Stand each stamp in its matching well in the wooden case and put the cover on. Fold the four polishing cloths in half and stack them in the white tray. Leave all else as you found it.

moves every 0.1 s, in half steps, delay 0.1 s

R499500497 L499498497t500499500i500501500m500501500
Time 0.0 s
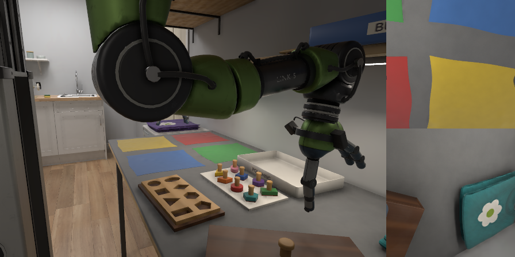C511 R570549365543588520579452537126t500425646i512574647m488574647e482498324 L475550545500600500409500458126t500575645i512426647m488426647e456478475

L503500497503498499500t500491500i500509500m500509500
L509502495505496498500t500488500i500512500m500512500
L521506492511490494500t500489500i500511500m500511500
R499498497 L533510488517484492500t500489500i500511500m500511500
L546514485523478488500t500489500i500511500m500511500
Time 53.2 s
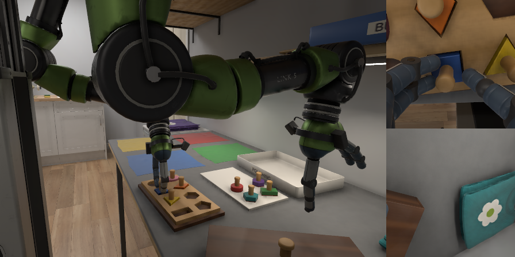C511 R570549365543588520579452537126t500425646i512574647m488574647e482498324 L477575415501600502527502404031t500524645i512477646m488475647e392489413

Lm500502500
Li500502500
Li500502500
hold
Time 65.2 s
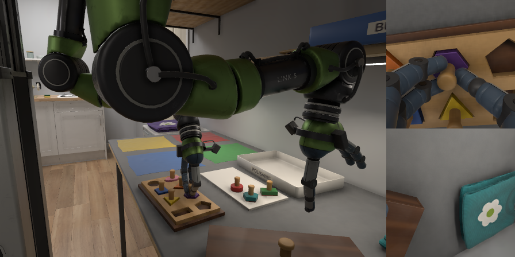C511 R570549365543588520580452537126t500425646i512574647m488574647e482498324 L498575410499600504529504404005t500512644i512488646m488492646e410495422

Lt500510500i500491500m500487500
Lt500513501i500490500m500485500
Lt500514501i500493500m500489500
Lt500505501m500495501
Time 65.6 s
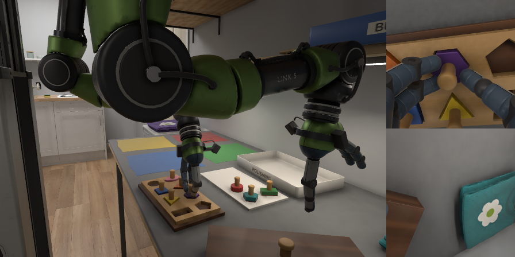C511 R570549365543588520580452537126t500425646i512574647m488574647e482498324 L498575410499600504529504404026t500523645i512479646m488480646e410495422

Lt500500501
Lt500497500
hold
hold
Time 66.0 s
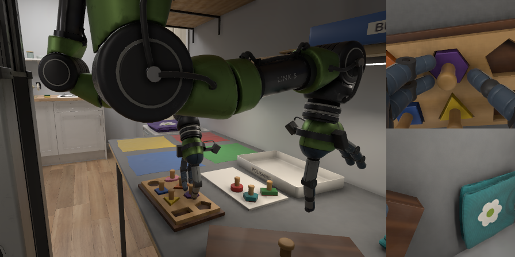C511 R570549365543588520580452537126t500425646i512574647m488574647e482498324 L498575410499600504529504404031t500525645i512477646m488477647e410495422

L498488499
L497474501
L497452501
L504438502
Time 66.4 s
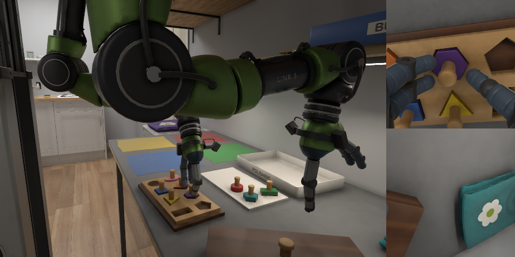C511 R570549365543588520580452537126t500425646i512574647m488574647e482498324 L498572410500600504529504404030t500524645i512477646m488477647e409495422

L524438504500504500500
L551448509500508500500
L573468512500514500500
L588484513500516500500
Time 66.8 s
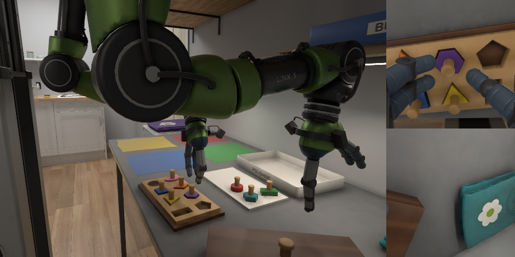C511 R570549365543588520579452537126t500425646i512574647m488574647e482498324 L504563411500600504525504403030t500524645i512477646m488477647e414496422

L594494514498516499500
L596498515498516499500
L594498514497516501500
L594498514497516501500
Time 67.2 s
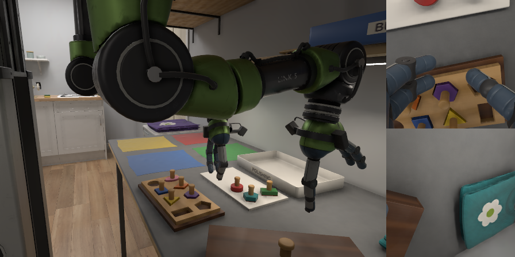C511 R570549365543588520580452537126t500425646i512574647m488574647e482498324 L520563413500600503516503401030t500524645i512477646m488477647e431498422

L594498514498516499500
L594498514498516499500
L594498514498516499500
L596498515498516499500
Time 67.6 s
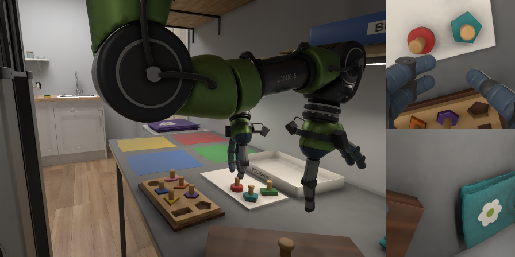C511 R570549365543588520580452537126t500425646i512574647m488574647e482498324 L536563415500600502507502400030t500524645i512477646m488477647e449496424

L596498515498516499500
L592502513498516499500
L580520512498514499500
L563540510498512499500
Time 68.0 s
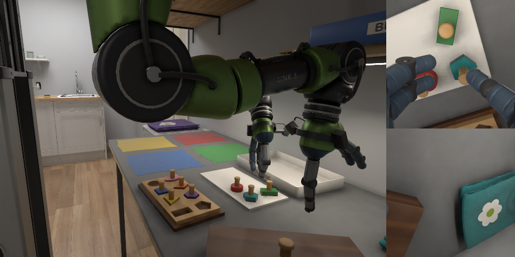C511 R570549365543588520580452537126t500425646i512574647m488574647e482498324 L551564418500600501498501400030t500524645i512477646m488477647e467491426

L539556506
L518558503
L502548501
L497536501
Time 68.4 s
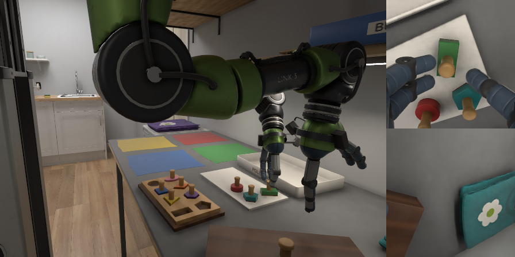C511 R570549365543588520580452537126t500425646i512574647m488574647e482498324 L557572419500600500495500400030t500524645i512477646m488477647e476487427

hold
L498508499
hold
hold
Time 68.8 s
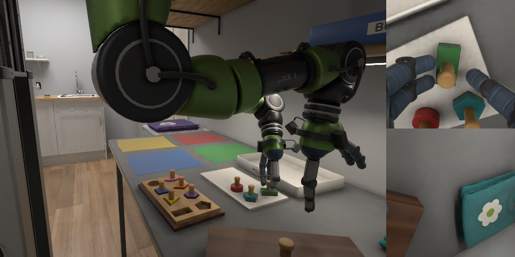C511 R570549365543588520580452537126t500425646i512574647m488574647e482498324 L556575419500600500495500400030t500524645i512477646m488477647e478486427

hold
L498500499t500497500i500503500m500505500
L498502499t500496500i500504500
Lt500496500i500504500m500505499
Lt500496500i500504500m500506499
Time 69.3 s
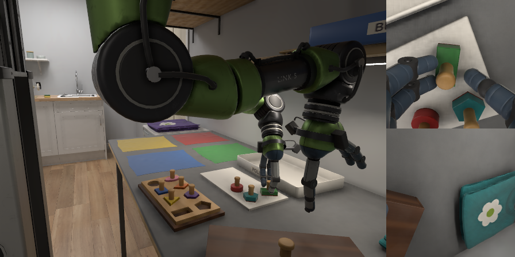C511 R570549365543588520580452537126t500425646i512574647m488574647e482498324 L556576418500600500495500400023t500521645i512480646m488481647e478486427

Lt500496500i500504500m500505500
L497498501t500496500i500504500
Lt500496500i500504500m500504500
Lt500496500i500504500m500505500
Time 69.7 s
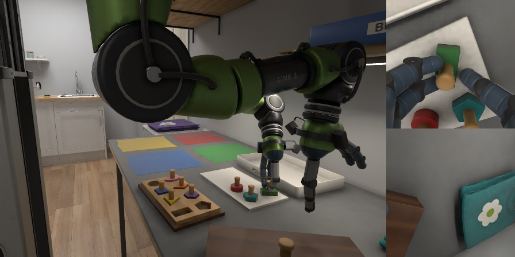C511 R570549365543588520580452537126t500425646i512574647m488574647e482498324 L557576418500600500495500400015t500517645i512484646m488485647e478486427

Lt500496500i500504500m500505500
Lt500496500i500504500m500505500
Lt500496500i500504500m500505500
Lt500501500i500499500m500505500
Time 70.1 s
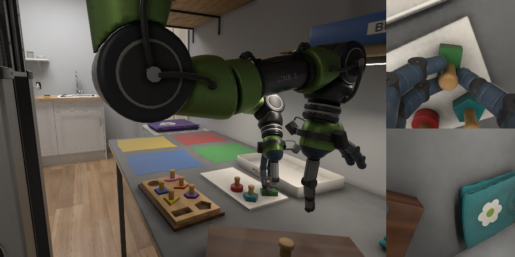C511 R570549365543588520580452537126t500425646i512574647m488574647e482498324 L556576419500600500495500400007t500513645i512488647m488491647e478486427

Lt500499500i500501500m500501500
Lt500495498i500504498m500503498
L498494499t500491497i500507498m500506497
L498482499t500492497
L498462499
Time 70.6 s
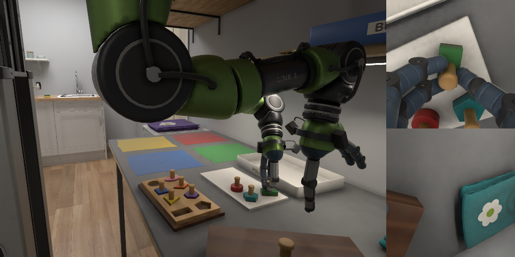C511 R570549365543588520580452537126t500425646i512574647m488574647e482498324 L556576419500600500495500400004t500511645i512488647m488493646e478486427

L498440499i500508497
L489424495500498500500
L474422489500494500500
L452438480500488500500t500492496i500509496m500504498
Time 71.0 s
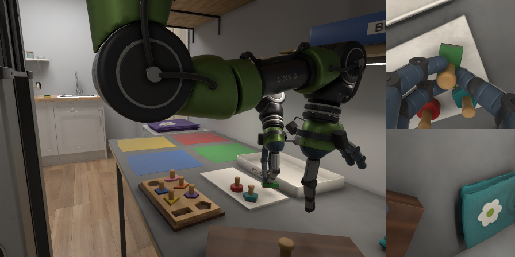C511 R570549365543588520580452537126t500425646i512574647m488574647e482498324 L556568418501600500495500400003t500511645i512488647m488494646e474488427

L431462468500482500500t500491496i500510496m500505498
L414482461500478500500
L406494456500476500500
L403498457500476500500
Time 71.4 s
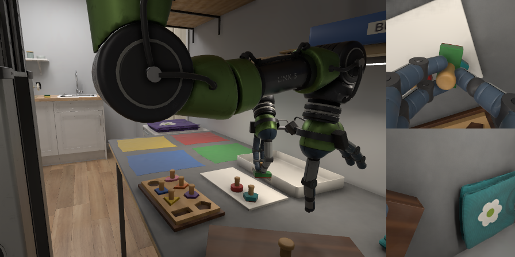C511 R570549365543588520580452537126t500425646i512574647m488574647e482498324 L545560413501600501505501400002t500511644i512488647m488495646e456495424

L404500455499476502500
L403500457499474502500
L404500455499474502500
L404500455500474500500
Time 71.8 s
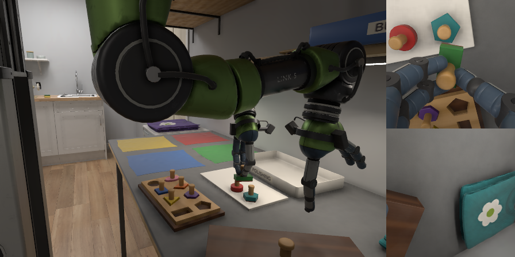C511 R570549365543588520580452537126t500425646i512574647m488574647e482498324 L530560406500600501519501402002t500511644i512488647m488495646e438498422

L404500455500476500500
L404500455500476500500
L403500457500476500500i500511496m500504499
L405500457500476500500
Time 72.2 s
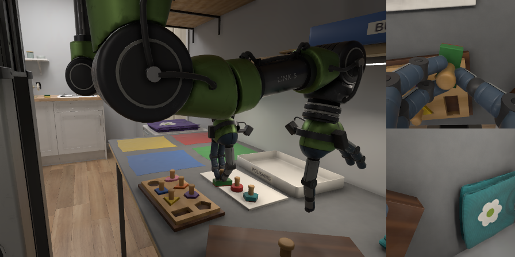C511 R570549365543588520579452537126t500425646i512574647m488574647e482498324 L516560399500600501531501405002t500511644i512488647m488495645e425498423

L405500457498476499500
L408504456498476499500
L413510459500476500500
L429524468500480500500
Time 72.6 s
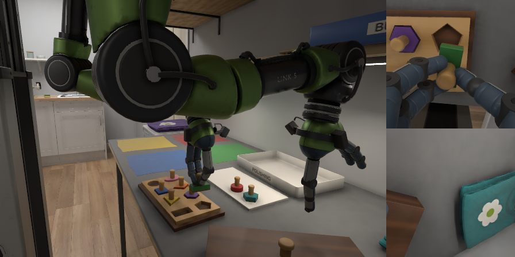C511 R570549365543588520579452537126t500425646i512574647m488574647e482498324 L499560391500600501546501411002t500511644i512488647m488495646e407494430

L453542478
L474550489
L491544496
L496530498
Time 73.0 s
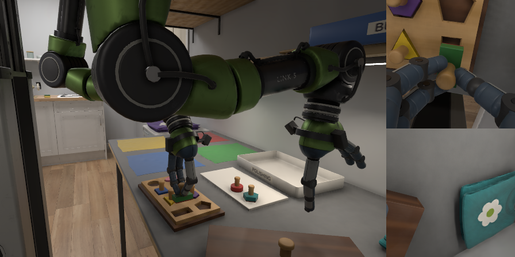C511 R570549365543588520579452537126t500425646i512574647m488574647e482498324 L492567388500600501552501415002t500511644i512488647m488495646e404493433

hold
Li500512495m500503499
hold
hold
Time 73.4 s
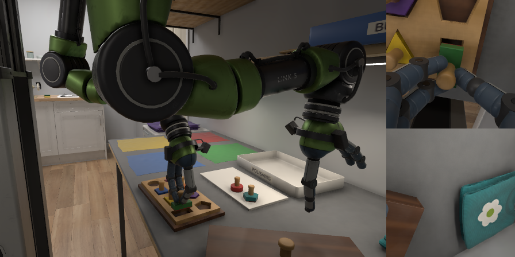C511 R570549365543588520580452537126t500425646i512574647m488574647e482498324 L492570388500600501552501415002t500511644i512488647m488495646e405493433

L499500497502498501500
L501504498506498502500
L502506496509496504500
L502506496513496505500
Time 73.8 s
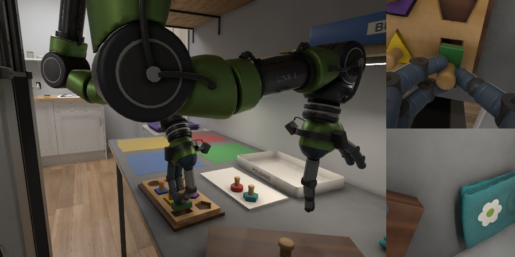C511 R570549365543588520579452537126t500425646i512574647m488574647e482498324 L492570388499600502553503415002t500511644i512488647m488495646e405493433

L500508496511496505500
L500508496
L499510497
L498510499
